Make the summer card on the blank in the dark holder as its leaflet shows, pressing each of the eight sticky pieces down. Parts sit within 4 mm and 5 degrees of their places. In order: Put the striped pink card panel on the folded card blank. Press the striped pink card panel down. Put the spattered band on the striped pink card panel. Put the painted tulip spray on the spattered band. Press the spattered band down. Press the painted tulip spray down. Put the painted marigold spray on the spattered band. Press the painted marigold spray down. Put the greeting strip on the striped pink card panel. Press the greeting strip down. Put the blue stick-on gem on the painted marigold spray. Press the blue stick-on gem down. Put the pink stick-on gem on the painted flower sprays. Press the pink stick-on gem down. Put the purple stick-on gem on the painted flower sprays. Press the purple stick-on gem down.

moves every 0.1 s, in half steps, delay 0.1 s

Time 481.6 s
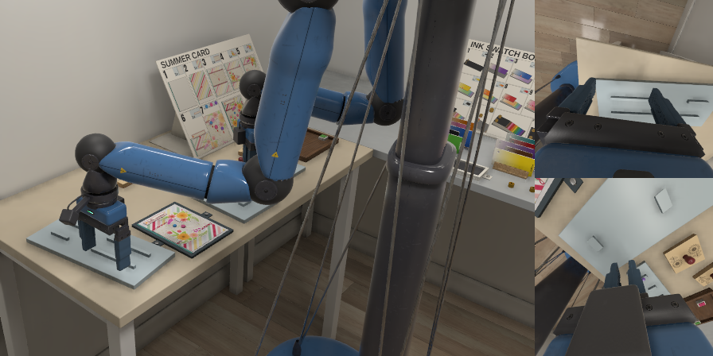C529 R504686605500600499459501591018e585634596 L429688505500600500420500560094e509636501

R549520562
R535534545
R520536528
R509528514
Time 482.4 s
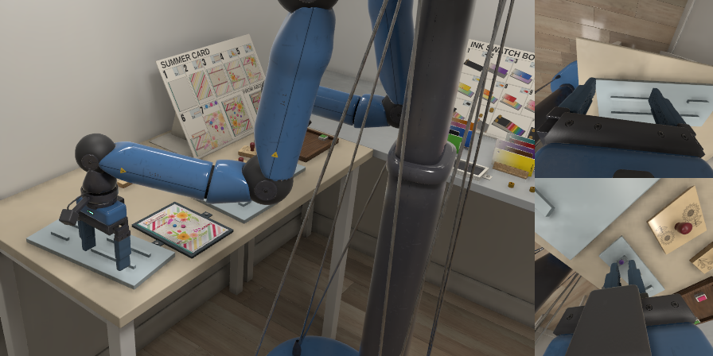C529 R514694618500600500459500591018e589632589 L429688505500600500420500560094e509636501

R501502496
R504506493
R503510494
R499512499
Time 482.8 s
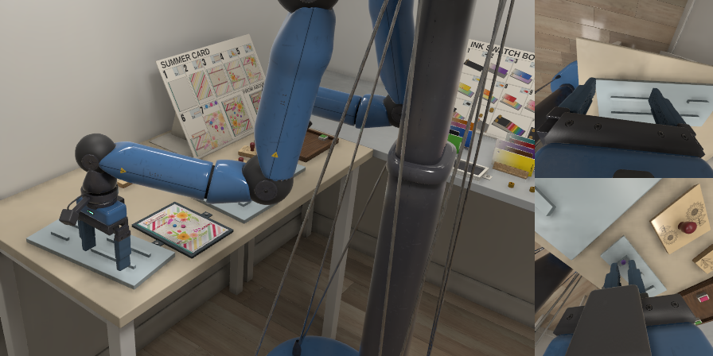C529 R515696617500600500459500591018e590632589 L429688505500600500420501560094e509636501

R499514501
R500514500
R500510500
hold
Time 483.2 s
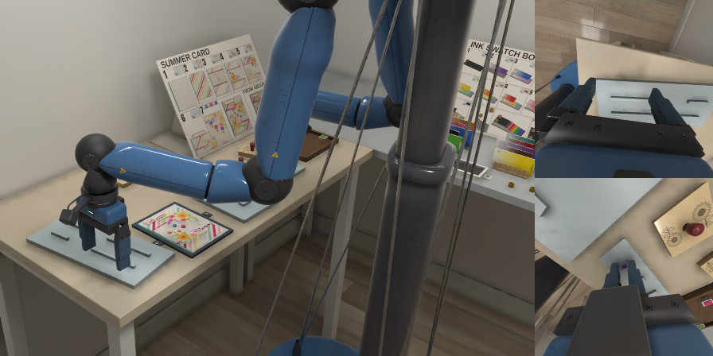C529 R515698617500600500459500591018e589632590 L429688505500600500420500560094e509636501

hold
R500502500500500500497
hold
hold
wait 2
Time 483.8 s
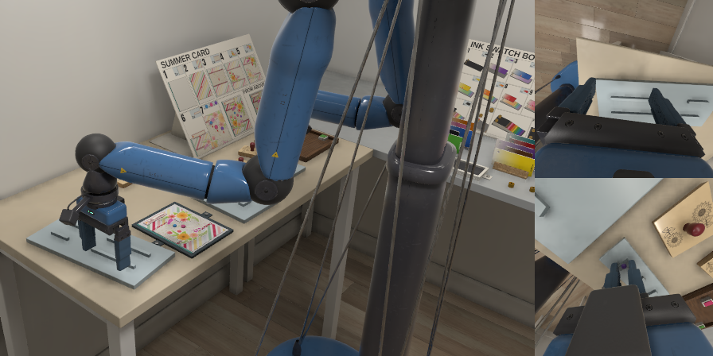C529 R514698617500600500459500591015e589632590 L429688505500600500420500560094e509636501

R500502500500500500497
hold
R500502500500500500497
hold
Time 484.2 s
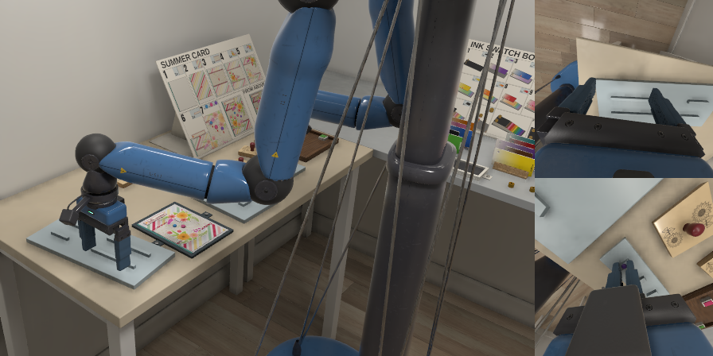C529 R514698617500600500459500591009e589632590 L429688505500600500420500560094e509636501

hold
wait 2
R500490500
R500476500
R496466496
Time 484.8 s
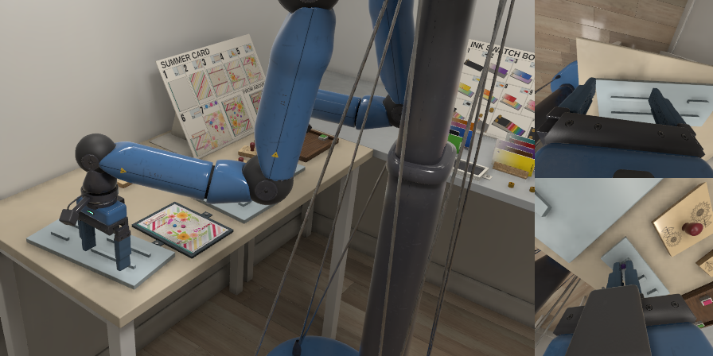C529 R514695617500600500459500591009e589632590 L429688505500600500420501560094e509636501

R491462489
R480460475
R470462459
R454476441
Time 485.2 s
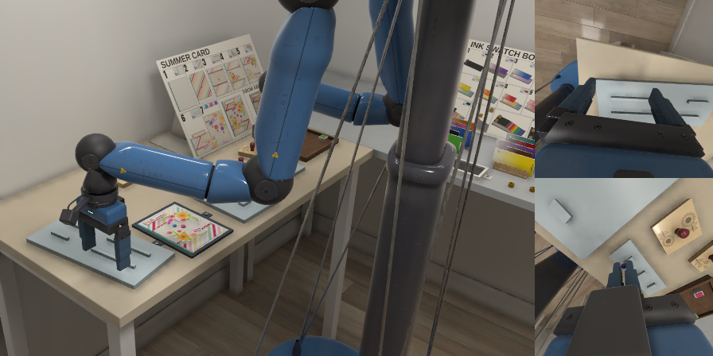C529 R510687612500600500459500591009e588633594 L429688505500600500420500560094e509636501

R440492424
R434500416
R431500413
R431500413500502500500
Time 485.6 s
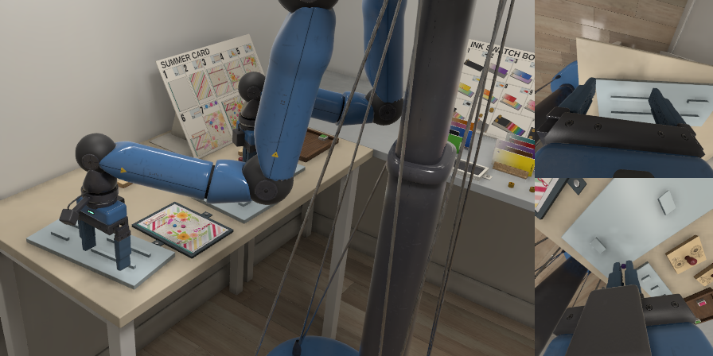C529 R496686594500600501459499591009e575636601 L429688505500600500420501560094e509636501

R432500415
R432500415
R434502416497502500500
R435512420
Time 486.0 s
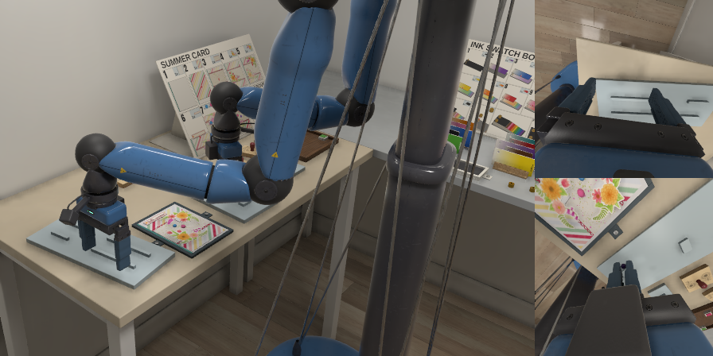C529 R481686575500600501460499592009e557637598 L429688505500600500420501560094e509636501

R440526427
R450542440
R463548452
R474540466
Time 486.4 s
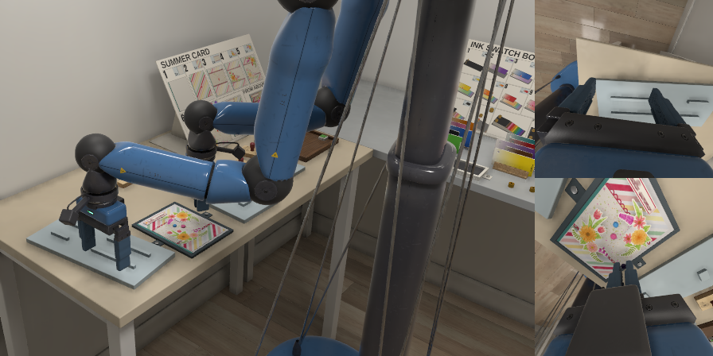C529 R471695561500600501461499592009e544635591 L429688505500600500420501560094e509636501

R483526480
R491514492
hold
hold
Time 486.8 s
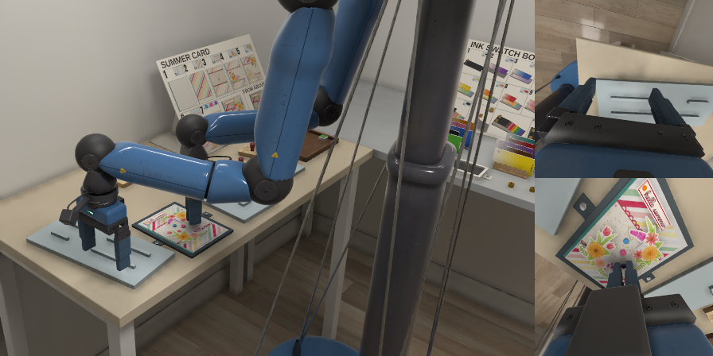C529 R468698558500600500461500592009e541634590 L429688505500600500420501560094e509636501

hold
R499504501499502501500
R499508501
R500510500
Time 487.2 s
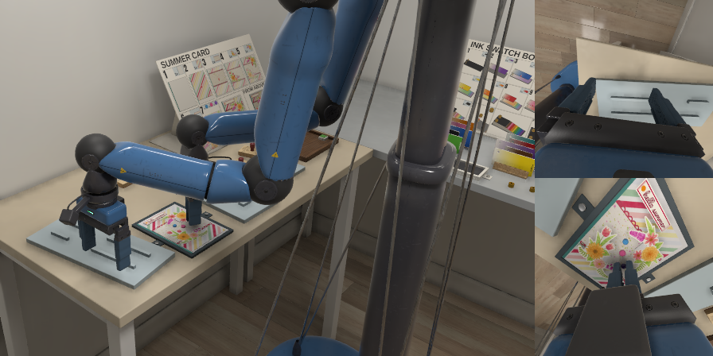C529 R468699558499600500462500592009e541634590 L429688505500600500420500560094e509636501

R500508500
R500504500
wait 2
R500500500500500500509
hold
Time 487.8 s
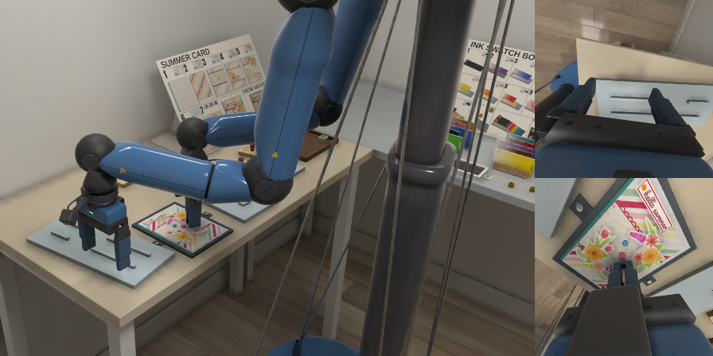C529 R468701558499600500462500592009e541634590 L429688505500600500420500560094e509636501

hold
hold
hold
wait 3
R501490496
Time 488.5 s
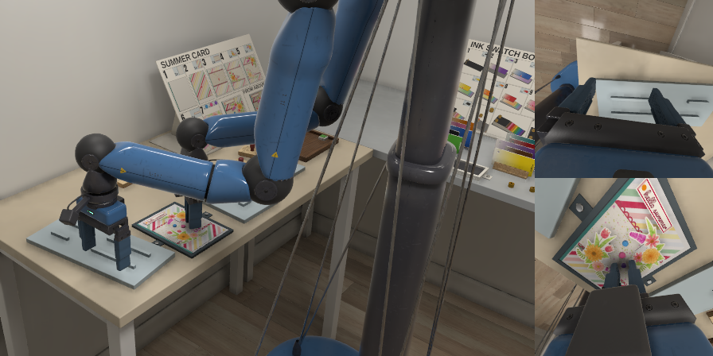C529 R468701558499600500462500592018e541634590 L429688505500600500420500560094e509636501

R501482490
R501490484
R501502482
R500510489
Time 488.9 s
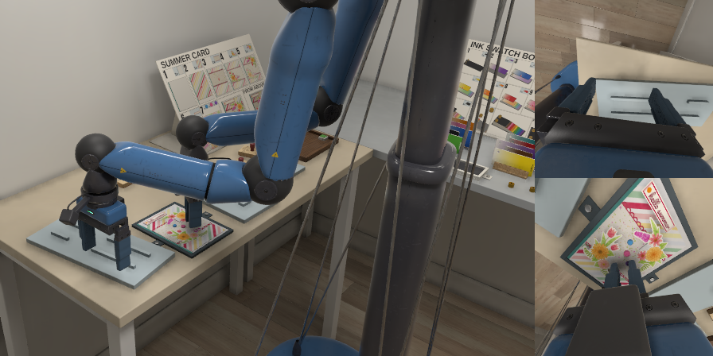C529 R468699555499600500462500592018e541633589 L429688505500600500420500560094e509636501

R499512496
R500510500
R500508500
R500510500
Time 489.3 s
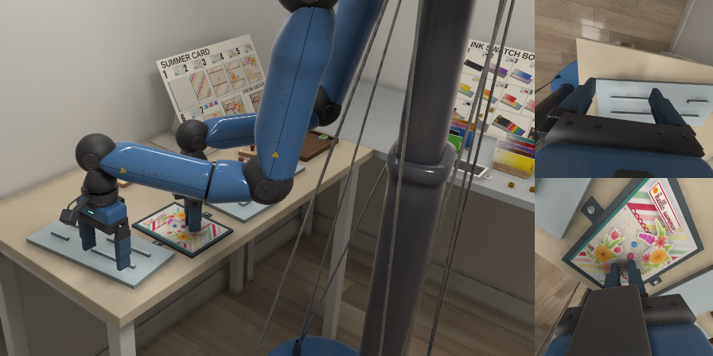C529 R468700555499600500462500592018e540633589 L430688505500600500420500560094e509636501

hold
hold
R500490500
R500476500
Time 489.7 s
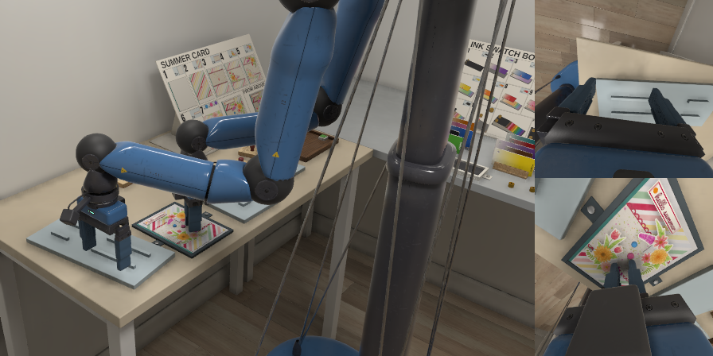C529 R468699555499600500462500592018e540633589 L430688505500600500420500560094e509636501

R500478500
hold
hold
hold
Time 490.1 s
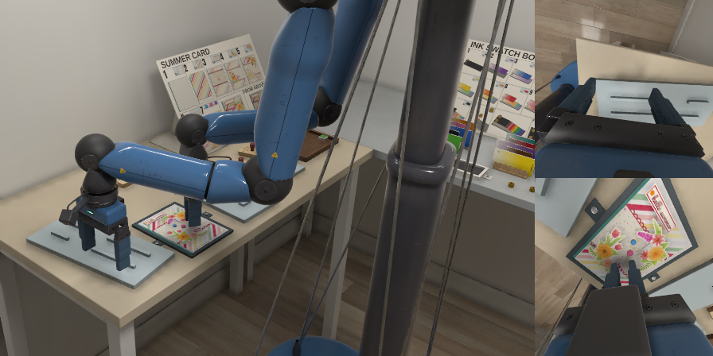C529 R468697555499600500462500592018e541633589 L429688505500600500420500560094e509636501

R504488507500504500540
R512478514500510500540
R526468531500520500540
R540462548500530500540
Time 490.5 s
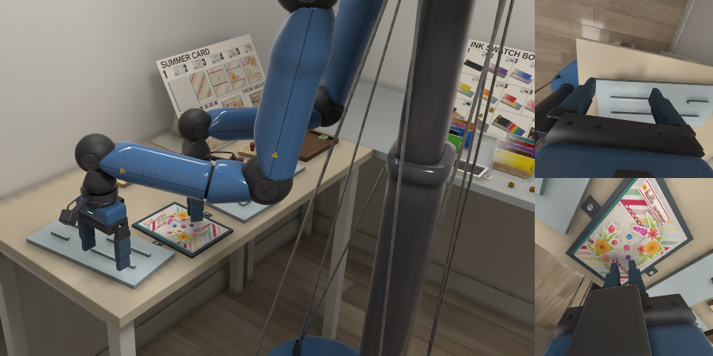C529 R471692558499600500469500595018e544635591 L429688505501600500420501560094e509636501

R553466566500542500540
R562474577500548500540
R566478581501552499540
R565480580501552499533
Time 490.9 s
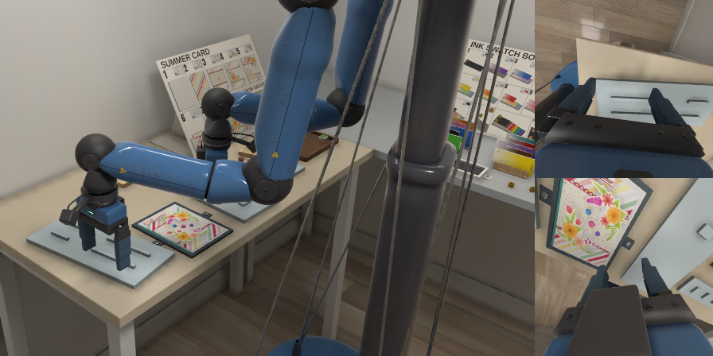C529 R484686574499600500504500600076e560637598 L429688505500600500420500560094e509636501

R558482573500548500500
R552484562501542499500
R539490546501530499500
R524494529501518499500
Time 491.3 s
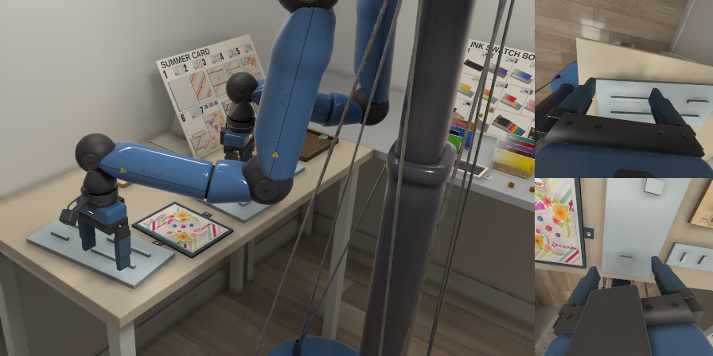C529 R495682588499600500534501594094e573636601 L429688505500600500420500560094e509636501

R510496515
R503498506500502500500
R500500500
hold
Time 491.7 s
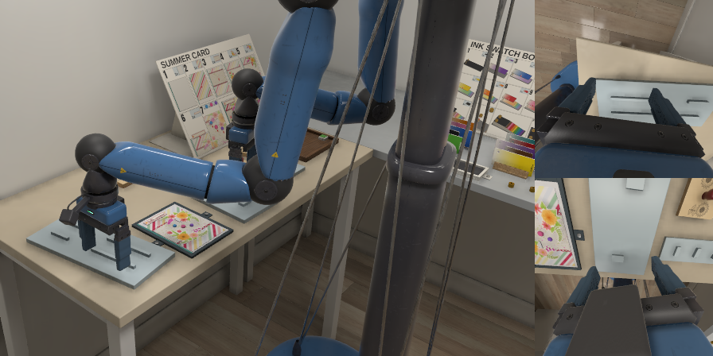C529 R496682590499600500538501593094e575636601 L429688505500600500420501560094e509636501

hold
hold
hold
hold
